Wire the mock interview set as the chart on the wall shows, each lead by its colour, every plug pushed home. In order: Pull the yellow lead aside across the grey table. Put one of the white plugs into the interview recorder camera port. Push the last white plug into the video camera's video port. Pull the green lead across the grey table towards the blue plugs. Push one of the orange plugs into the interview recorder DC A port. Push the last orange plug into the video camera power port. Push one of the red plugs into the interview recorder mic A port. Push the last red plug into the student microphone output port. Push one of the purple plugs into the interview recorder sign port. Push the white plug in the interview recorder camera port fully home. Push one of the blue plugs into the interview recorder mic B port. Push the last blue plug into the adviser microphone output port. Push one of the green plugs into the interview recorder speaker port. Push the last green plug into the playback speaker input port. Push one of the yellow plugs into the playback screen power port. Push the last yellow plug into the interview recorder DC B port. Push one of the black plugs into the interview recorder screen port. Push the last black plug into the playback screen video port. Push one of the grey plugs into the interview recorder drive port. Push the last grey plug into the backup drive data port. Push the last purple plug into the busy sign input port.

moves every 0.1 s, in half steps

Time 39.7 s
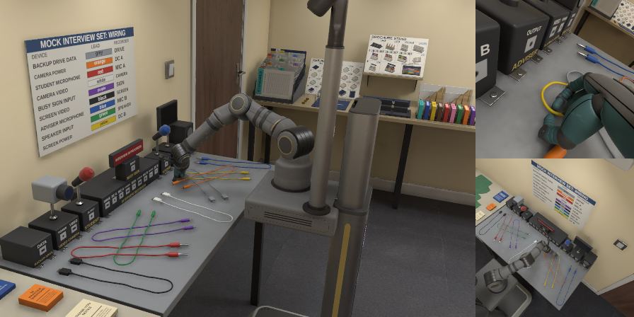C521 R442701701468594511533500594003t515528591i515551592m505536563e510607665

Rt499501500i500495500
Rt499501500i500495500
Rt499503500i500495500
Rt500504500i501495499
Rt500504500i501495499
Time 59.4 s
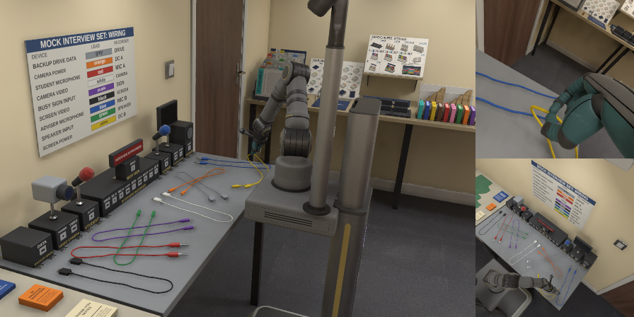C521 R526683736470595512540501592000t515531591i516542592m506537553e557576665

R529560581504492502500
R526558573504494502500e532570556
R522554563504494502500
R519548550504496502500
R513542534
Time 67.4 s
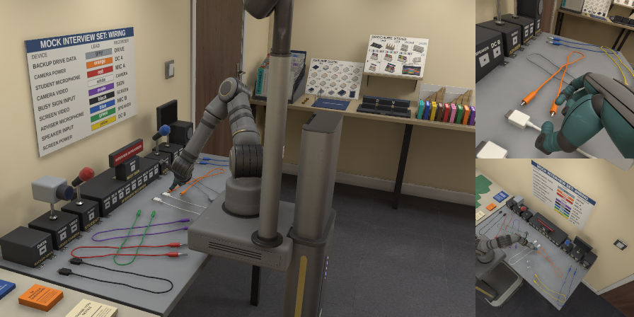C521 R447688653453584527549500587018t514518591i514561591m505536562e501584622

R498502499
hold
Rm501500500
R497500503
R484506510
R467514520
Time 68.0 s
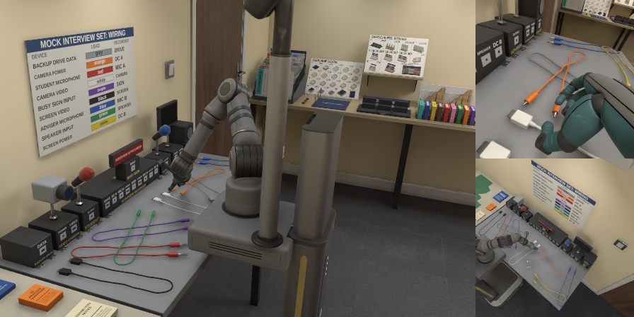C521 R446688653453584527549500587018t514518591i514561591m506536562e501585623

R458528525500502500500
R458542525
R469550519
R482550511
R491540505499500502500
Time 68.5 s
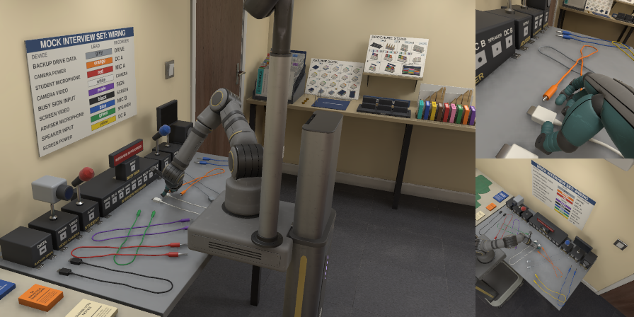C521 R439697658453584527550500587018t514518591i514561591m506536562e494595627

R496530500
R498518499
hold
hold
hold
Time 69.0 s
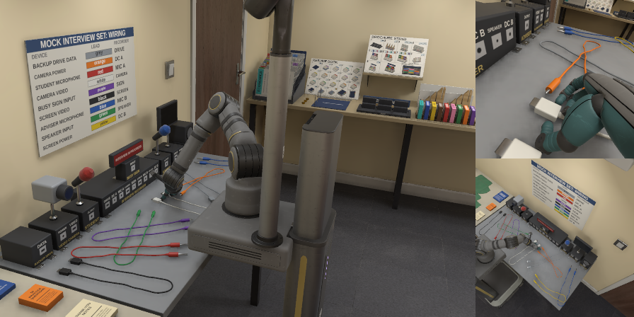C521 R438701658452584527550500587018t514518591i514561591m506536562e492599628

R499500502t501505500i501495500
Re505506504
Ri500495500
Ri500495500
Rt500501500i500495500
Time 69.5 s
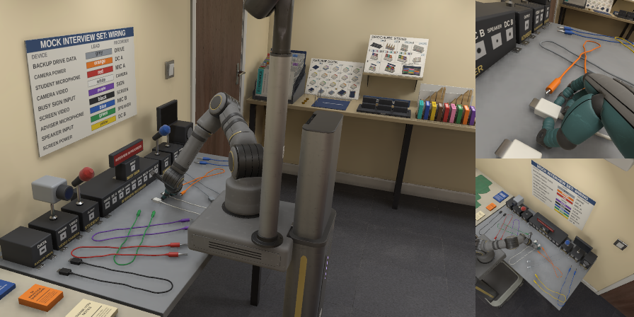C521 R438701658452584527550500587010t515523591i514555591m506536562e493599629

Rt500502500i500501500
Rt500501499i501498499
Rt501508496i502491495m500500498
Rt501514493i503484492m500500497
Rt502516492i503484491
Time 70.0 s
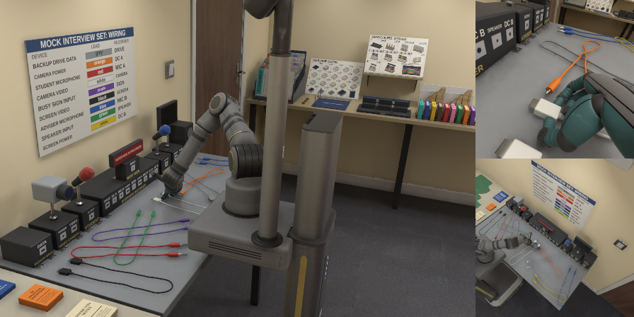C521 R438701658452584527550500587008t515524590i515553591m506536560e493599629

R500498500t502517492i503483491m500500497
Rt501514494i503486493m500500497
Rt500509496i502490496
Rt500508496i501492496m500500497
R500498500
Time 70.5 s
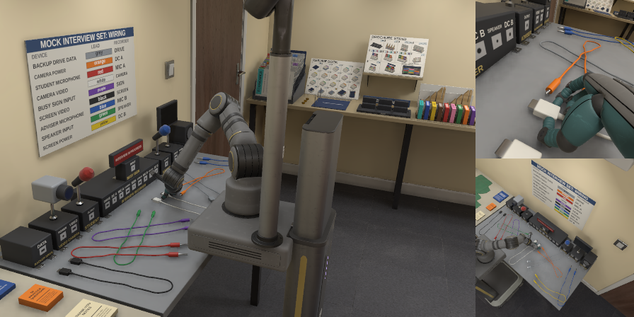C521 R438701658452584527550500587008t515524590i515552592m506536556e493599629

Rm500500497
R498488499
R498472499
R490454493500498500500m500501499
R478438481499494497500
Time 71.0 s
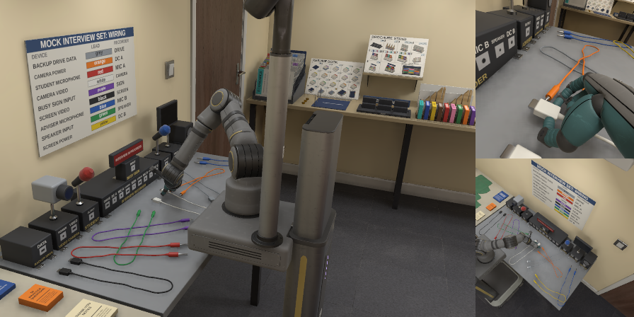C521 R437695657452584527549500587008t515524590i515552592m506537553e494595628

R458440466499488497500
R436456447497482497500e481478478
R425482438497480497500e466502487
R425504438498482495500e457520494
R432518452499486497500
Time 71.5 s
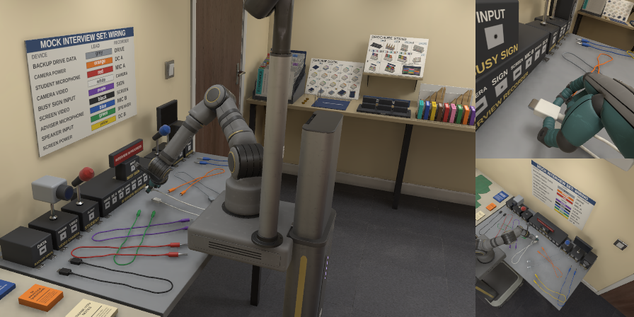C521 R423689645452586519538500593008t515524590i515552592m506537553e489591623

R438522472499490497500
R446518493500494500500
R454510504
R468504508
hold
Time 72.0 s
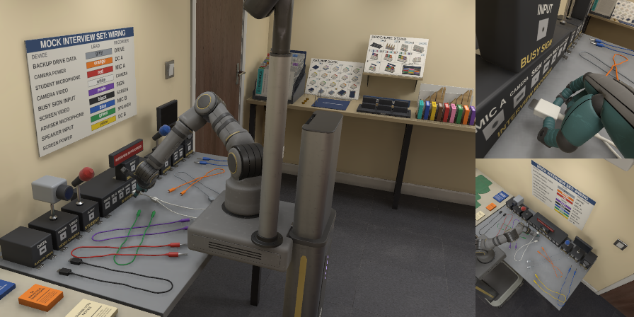C521 R412692643452586517534500594008t515524590i515552592m506537553e481598623

hold
hold
R494500504
R489500506499502497500
R485500509500504496500
R485500509500506496500
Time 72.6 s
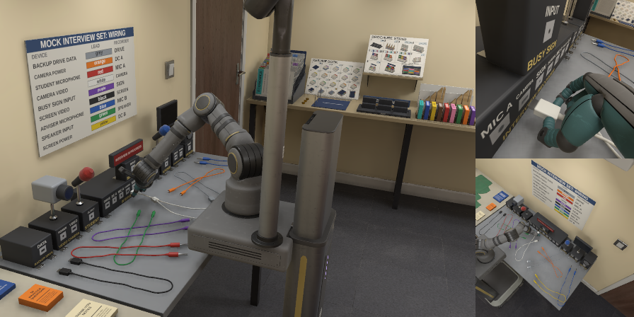C521 R410693644453587518535500594008t515524590i515552592m506537553e480599622

R488500508502504496500
R489500506
R491500505
R492500503
Rt502508497i502491495
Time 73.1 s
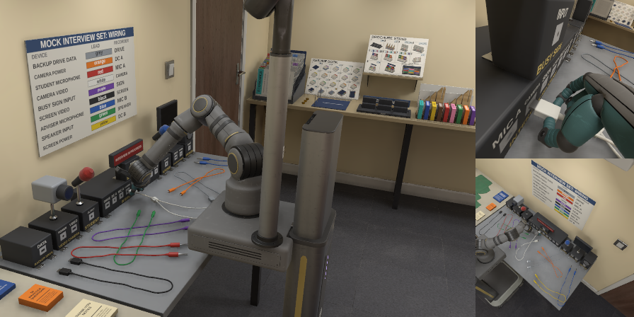C521 R408693646455587519537499593008t514524590i515553592m506537553e478600622

R495498502t502510496i502489494
Rt503512495i502487493
Rt502514494i502486492
Rt503516493i503484491
R497500501t503518491i503483489
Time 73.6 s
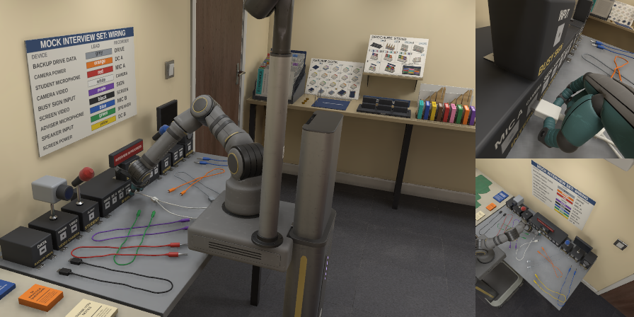C521 R408693646455587519537499593008t514524590i515552592m506537553e478600622

hold
hold
Rt503517491
hold
hold
R493498501
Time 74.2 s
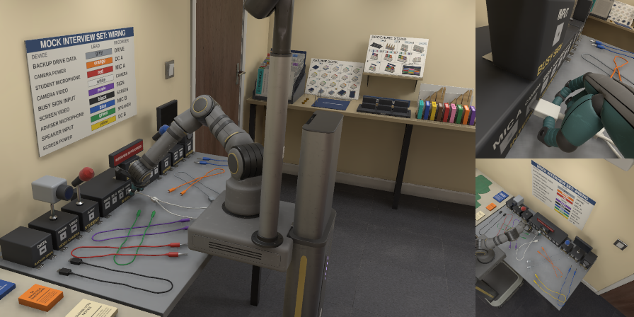C521 R408693646455587519537499593008t515525590i517552592m506537553e478600622

hold
hold
hold
R490498502
R487498501
R484500502
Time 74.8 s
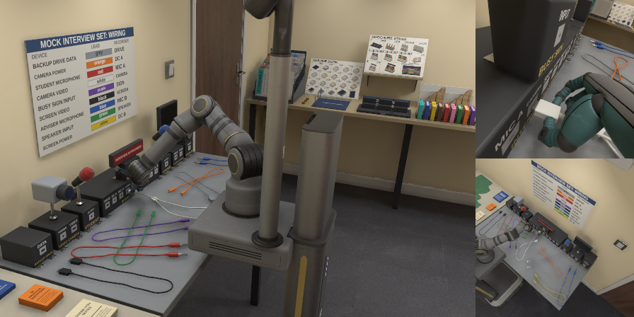C521 R408693646455587519537499593008t514525590i517552592m506537553e478601622

R484500502
R483500503
R481498503
R481498503
R479498502
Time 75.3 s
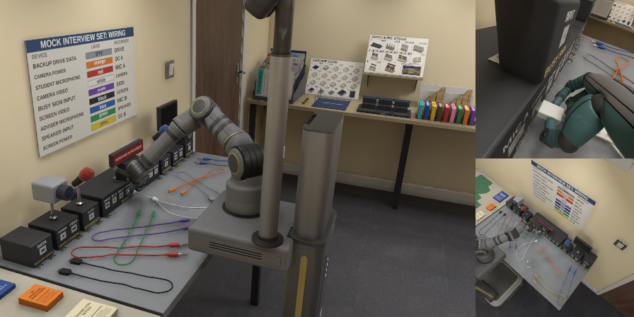C521 R406693646455587519537499593008t513525590i517553592m506537553e477602621

R479498502
R481498503t506517492i502482489
hold
hold
R491500500
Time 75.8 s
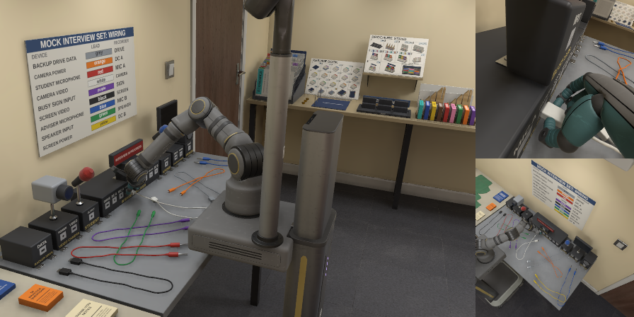C521 R404693646455587519537499593008t514524591i515552592m506537553e476602621

hold
hold
R498500499
R503500497
hold
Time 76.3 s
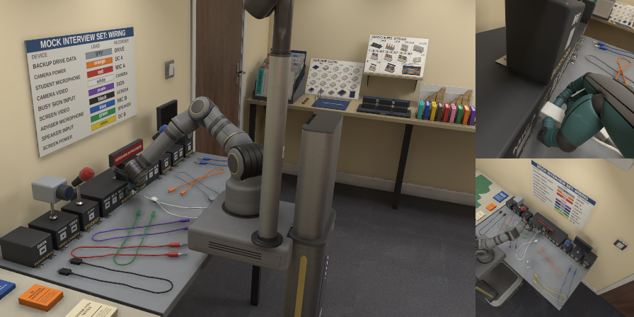C521 R405693646455587519537499593008t516524591i515552592m506537553e476602621

hold
hold
hold
Rt502516492i503485491
Rt502511495i502490494
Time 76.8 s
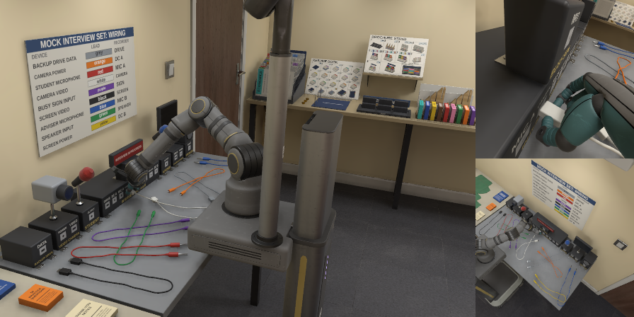C521 R405693646455587519537499593008t517524591i515552592m506537553e476602621

Rt500504499i500496499
R500498500t500499500i499500500
Ri500501500
Rt500498500i500502500
Rt500497500i500502499
Rt499494501i499507500m500500501
Rt498496500i499506500m500499505
